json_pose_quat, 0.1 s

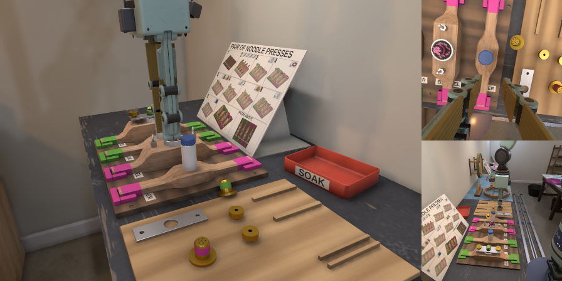R 551 -157 146, 0 -2 -100, 0 -100 2, 41. Camera 398 -697 329, 38 85 -37, 90 -42 -3
{"arm": {"position": [0.551, -0.157, 0.146], "rotation": [0.008, 1.000, -0.001, 0.001], "gripper": 0.041}}

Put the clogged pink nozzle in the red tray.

{"arm": {"position": [0.570, -0.106, 0.152], "rotation": [-0.002, 1.000, 0.000, 0.001]}}
